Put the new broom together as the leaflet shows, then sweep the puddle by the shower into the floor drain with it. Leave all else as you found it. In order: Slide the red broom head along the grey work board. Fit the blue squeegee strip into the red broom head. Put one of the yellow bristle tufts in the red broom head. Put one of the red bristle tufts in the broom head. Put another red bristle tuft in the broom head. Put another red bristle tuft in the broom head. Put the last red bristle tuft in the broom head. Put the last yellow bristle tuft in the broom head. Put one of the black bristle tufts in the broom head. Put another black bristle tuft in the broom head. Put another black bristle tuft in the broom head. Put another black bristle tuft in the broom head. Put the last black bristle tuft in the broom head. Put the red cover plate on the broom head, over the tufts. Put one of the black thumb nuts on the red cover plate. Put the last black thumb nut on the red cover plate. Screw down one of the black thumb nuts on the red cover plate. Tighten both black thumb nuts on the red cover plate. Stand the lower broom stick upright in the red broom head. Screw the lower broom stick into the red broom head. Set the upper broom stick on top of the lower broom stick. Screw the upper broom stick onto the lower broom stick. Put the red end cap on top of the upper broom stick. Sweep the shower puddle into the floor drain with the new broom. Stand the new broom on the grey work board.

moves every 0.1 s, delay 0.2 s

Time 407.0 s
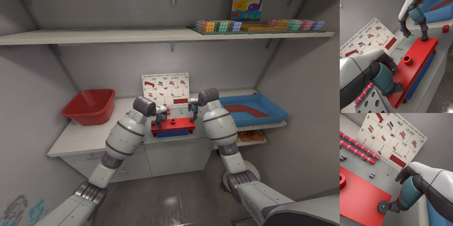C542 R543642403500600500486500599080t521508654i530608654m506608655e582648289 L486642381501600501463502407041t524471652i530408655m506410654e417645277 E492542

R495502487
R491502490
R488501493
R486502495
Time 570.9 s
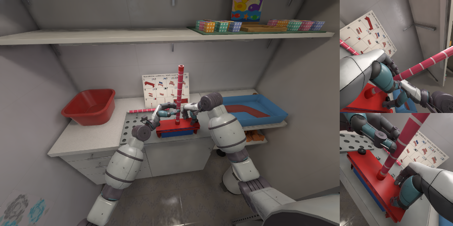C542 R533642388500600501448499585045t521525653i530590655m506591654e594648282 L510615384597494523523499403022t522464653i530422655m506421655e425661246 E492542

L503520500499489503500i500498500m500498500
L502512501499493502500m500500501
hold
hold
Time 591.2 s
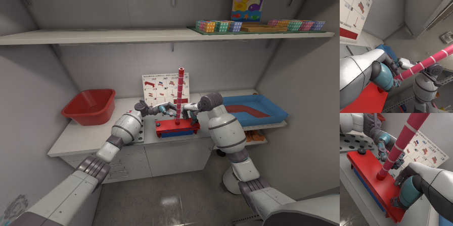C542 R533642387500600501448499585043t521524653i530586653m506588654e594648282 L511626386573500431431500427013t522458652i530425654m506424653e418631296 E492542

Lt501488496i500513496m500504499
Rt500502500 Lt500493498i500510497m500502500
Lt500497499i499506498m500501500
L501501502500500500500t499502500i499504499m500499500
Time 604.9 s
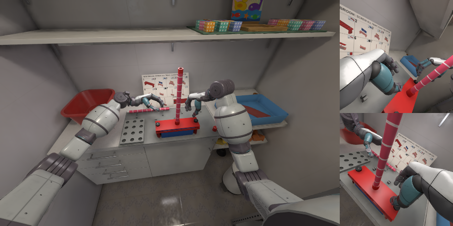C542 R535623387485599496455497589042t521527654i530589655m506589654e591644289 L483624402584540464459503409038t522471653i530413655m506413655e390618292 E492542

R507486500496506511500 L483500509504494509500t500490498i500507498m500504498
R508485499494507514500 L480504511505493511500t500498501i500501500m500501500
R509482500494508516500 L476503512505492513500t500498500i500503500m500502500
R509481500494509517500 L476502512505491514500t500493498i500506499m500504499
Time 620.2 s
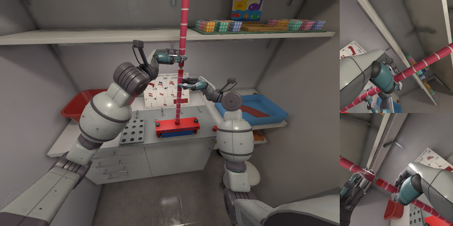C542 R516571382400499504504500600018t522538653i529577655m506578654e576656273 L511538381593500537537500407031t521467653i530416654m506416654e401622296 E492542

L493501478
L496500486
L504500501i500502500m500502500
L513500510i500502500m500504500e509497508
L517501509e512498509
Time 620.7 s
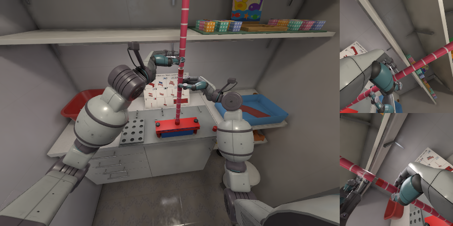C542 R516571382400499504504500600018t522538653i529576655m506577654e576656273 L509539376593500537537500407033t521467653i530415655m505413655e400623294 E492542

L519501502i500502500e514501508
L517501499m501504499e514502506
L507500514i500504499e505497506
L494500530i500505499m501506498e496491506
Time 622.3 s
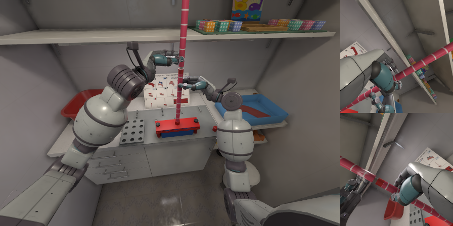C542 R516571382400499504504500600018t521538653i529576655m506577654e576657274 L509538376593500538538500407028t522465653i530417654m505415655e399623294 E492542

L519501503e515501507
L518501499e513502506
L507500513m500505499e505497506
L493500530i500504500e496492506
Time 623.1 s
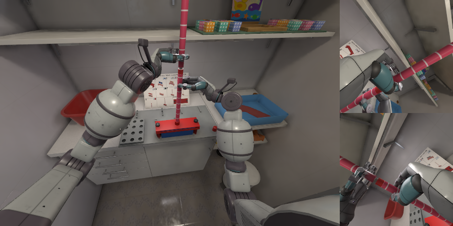C542 R515571382400499504504500600018t522538653i529576655m506577654e576656273 L513538385593500537537500407034t522471654i530417655m506418654e403621297 E492542

L483500499t500494499e486499493
L485501504e488497495
L499501499t500492499e499500499
L515500491t500491499e511504503
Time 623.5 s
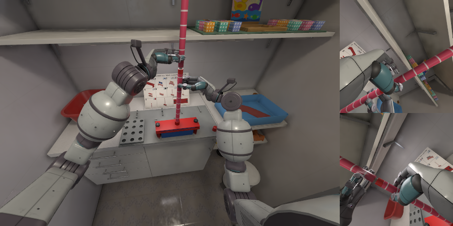C542 R515572382400499504504500600018t522538653i531576655m507578654e575656274 L508538383593500537537500407036t521472654i530416655m506416654e399621296 E492542

L517500490e513505503
L510500496t500496499e508503502
Lt500501500e501501500
Lt500503500
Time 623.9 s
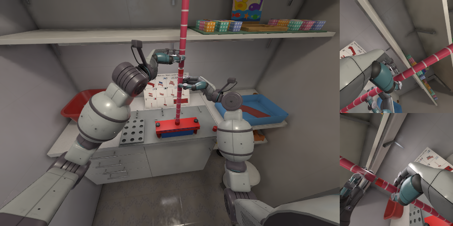C542 R516572382400499504504500600018t522538653i531576655m507577654e576656273 L510538381593500537537500407028t521465653i530416655m506416654e401621296 E492542

hold
Lt500503501
L500501498
L496501488t500501500
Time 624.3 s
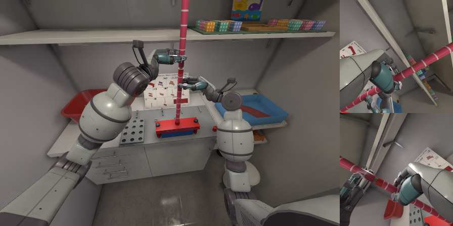C542 R516572382400499504504500600018t522538653i531576655m507577654e576656273 L511538381593500537537500407030t521466653i530416655m506416654e401622296 E492542

L492500479
L496500487
Ri498478491 L504500501
L512501510i500503499m500504499e508498508
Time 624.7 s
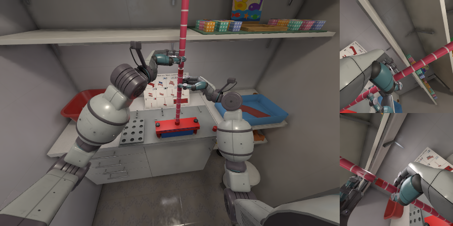C542 R516572382400499504504500600018t522538653i531576655m507577654e576656273 L509538376593500537537500407034t521468653i530414655m506413655e399623293 E492542

L516501509e511498509
L519501502e514501508
L518500499m500503500e514502506
L507500513e506497506
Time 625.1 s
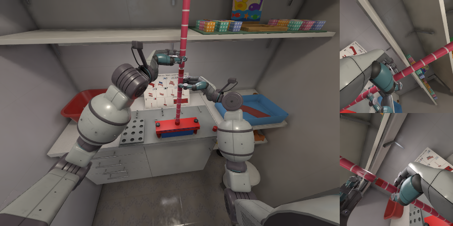C542 R516571381400499504504500600018t522538653i531576655m507577654e576656273 L511538378593500538538500407032t521468653i530415655m506415654e402622295 E492542

L494500529i500505499m500506499e496491505
L487501524i500502500m500503499e491493501
L489501504i500499500m500499500e491498496
L488501492e489502493
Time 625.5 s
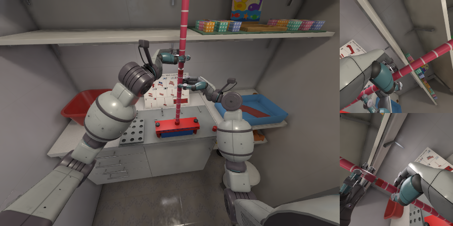C542 R515571382400499504504500600018t522537653i531576654m507577654e575656274 L514538384593501537537500407030t521468653i530417654m506418654e404621298 E492542

L486500491t500494499e486501492
L483500499e485499493
L485500502t500493499e487497494
L496501488t501493499e495503494
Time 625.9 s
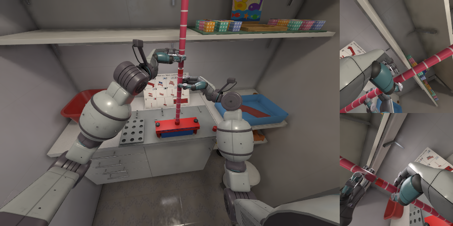C542 R515572382400499504504500600018t522538653i531576655m507578654e576656274 L509538383593500537537500407034t521472654i530417654m506417654e398621296 E492542

L508501470t501493499e504508494
L514500477t500498500e509507499
L512499496t500502500e510501505
L513500509e511499508
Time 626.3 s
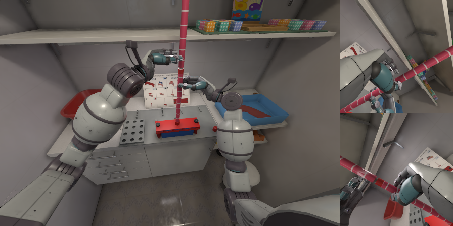C542 R516572382400499504504500600018t522538653i531576655m507578654e576656273 L507539378593500537537499407028t522465653i530416654m506417654e398622293 E492542

L516501510e514500508
L518501503i500501501e515501507
L518500499m500503500e514502506
L508500513i500504500m500505499e506497506
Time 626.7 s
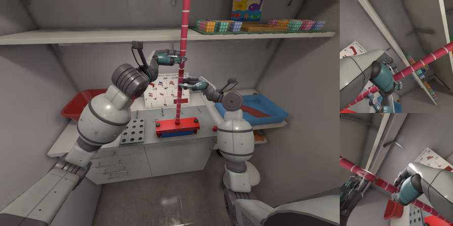C542 R516571382400499504504500600018t522538653i531576654m507577654e576656273 L511538378593500538538500407032t521467653i530414654m506414655e402622295 E492542

L495500530t500501501i500505499m500507499e496491506
L487501524m500503499e491493502
L487502505i500500499m500499500e490499496
L487501492t500496499i500499500e489502492
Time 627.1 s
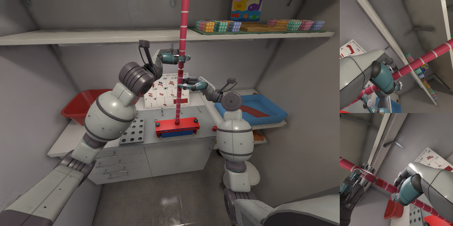C542 R515572382400499504504500600018t522538653i531576654m507577654e575656274 L514538384593500537537500407030t521468653i530417655m506417655e404621299 E492542

L486499491t500494499e486500492
L484500498e485498493
L485501502t500493499e487498494
L496501488t500492498e495503494
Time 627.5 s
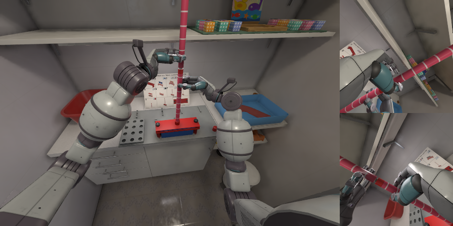C542 R515572382400499504504500600018t522538653i531576655m507578654e575656274 L509538383593500537537500407035t521472654i530416655m506417654e400621296 E492542

L508500471e504508494
L513500477t500498500e509507499
L512499496t500502501e509502504
L513501509t500503501e511499508
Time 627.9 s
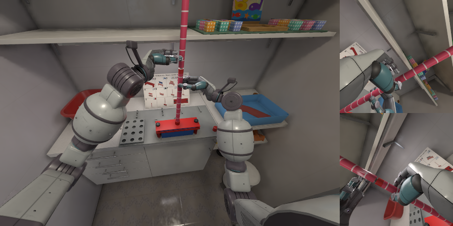C542 R516572382400499504504500600018t522538653i531576655m507577654e576656273 L508539378593500537537499407028t521465652i530416655m506416655e398622293 E492542

L516501509e514500509
L518501503m500502500e515502507
L519500496t500501500i500503500e515503506
L514499494m500505499e510502503
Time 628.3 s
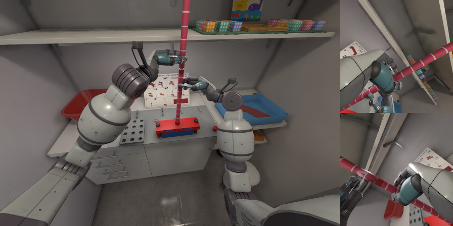C542 R516571381400499504504500600018t522538653i531576654m507577654e576656273 L512538378593501538538500407033t521467653i530413655m506413655e403622296 E492542

Li500506499m501507498e504501501
Li500507498
Li500507498m501507498
Rt501535487m500492497 Li500507498
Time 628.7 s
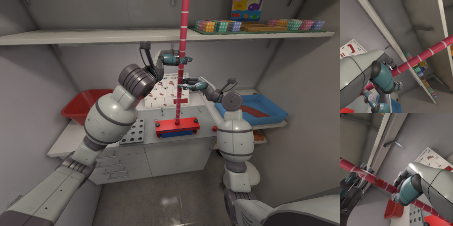C542 R515571381400499504504500600018t522537653i531575654m507576654e576656273 L516538377593501537537500407034t521467653i530413655m506413656e405623297 E492542

L497500509i500507499m500507498
L490500527m500507497e493492504
L486500530i499505499e490491503
L487501514i500499500m499499500e490496499
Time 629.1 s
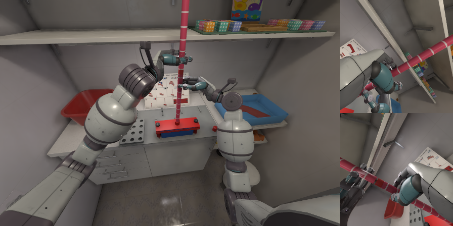C542 R516572382400499504504500600018t522537653i531575654m506577654e576656274 L516538380593500537537499407029t521468653i530418654m506419654e404622298 E492542

L488501496i500496501m499496502e490501494
L486501491t500495499m500495502e488502491
L484499495e486499492
L483500502t500494499e486497494
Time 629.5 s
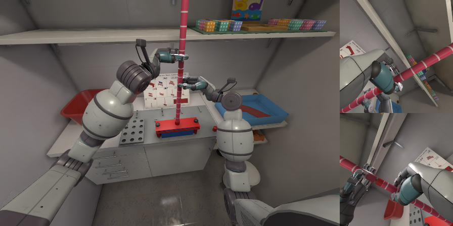C542 R515572382400499504504500600018t522538653i531577655m506578654e576656273 L512539384593500537537499407032t521472654i530419654m506419654e401620297 E492542

L490501496t501493499e490500494
L503501477t501493499e500507494
L512500471e507508496
L513499487t500501500e509504502
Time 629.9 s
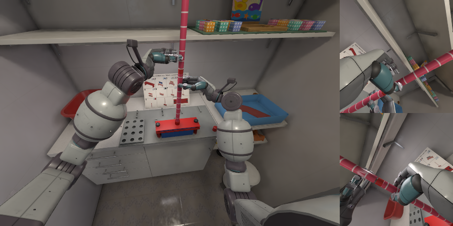C542 R516572382400499504504500600018t522538653i531577655m506578654e576656273 L506539381593500537537499407030t522467653i530417655m506416655e397621293 E492542

L511500505e510500506
L514501511t499503501m500502500e513499509
L517501507m500502500e515501508
L520501499t500501500m500503499e515502507
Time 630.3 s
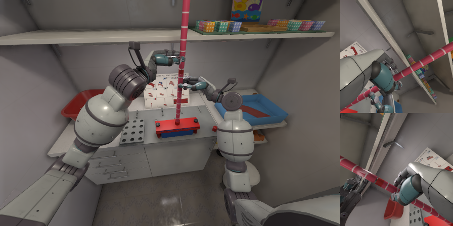C542 R516572382400499504504500600018t522538653i531576655m506578654e576656273 L510538378593500538538500407031t522466653i530416655m506414655e401622295 E492542

L514500505e510499506
L501500523i500505499m500506499e500493506
L489500529i500505499m500506499e493491504
L486502515i500501500m500501500e490496499
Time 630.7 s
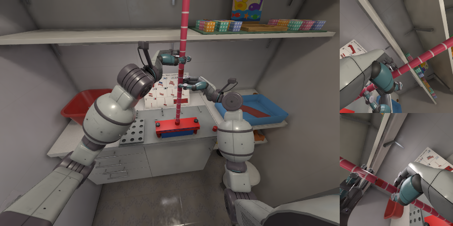C542 R516572382400499504504500600018t522538653i531576654m506577654e575656274 L515538380593500537537500407032t521468653i530415655m506415655e404622298 E492542

L488502497i500499500m500499500e490501494
L486500491t499496499m500498500e488501492
L484499495t499495499e486499492
L483500502t500494499e486497493
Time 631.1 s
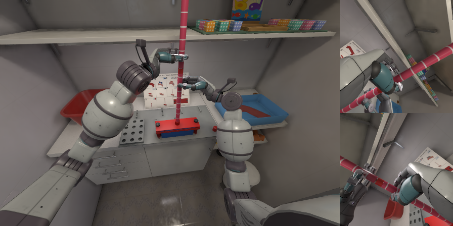C542 R516572382400499504504500600018t522538653i531576655m506577654e576656273 L512539384593500537537499407034t522472654i530417655m506418654e401620297 E492542

L490501496t500493499e491500494
L503501477e499506494
L512501472e507508497
L513499487t500501500e509504502
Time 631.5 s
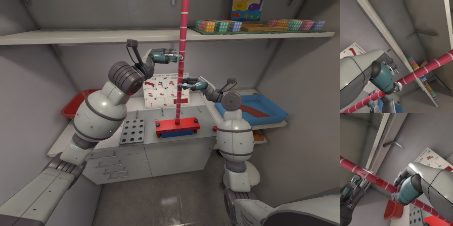C542 R516572382400499504504500600018t522538653i531576655m506578654e576656273 L506538383593500537537500407031t521468653i530416654m506416654e397620294 E492542

L511499505t500502500
L514500511
L517501507
L520500499m500503500
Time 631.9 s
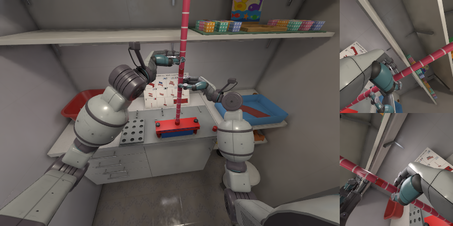C542 R516571382400499504504500600018t522538653i531576655m506578654e576656274 L510538377593501538538500407031t521466653i530416654m506415654e399622295 E492542

L514500504i500504500
L500500523m500506499e500493507
L489501530i500505499m500506498e491490504
L486501515i500501500m500501500e489494499
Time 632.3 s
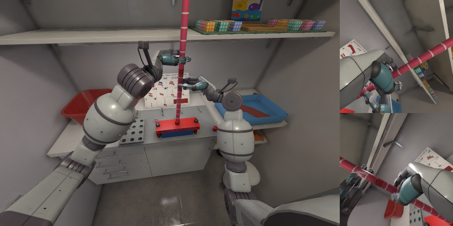C542 R516572382400499504504500600018t522538653i531576654m506577654e575656274 L515538380593500537537500407031t521467653i530415655m506415655e404622298 E492542

L488501497t500499500i500499500m500499500e490500494
L487500491t500496500m500498500e488502492
L484499495e486499492
L483500503t500494499m500499500e486497494
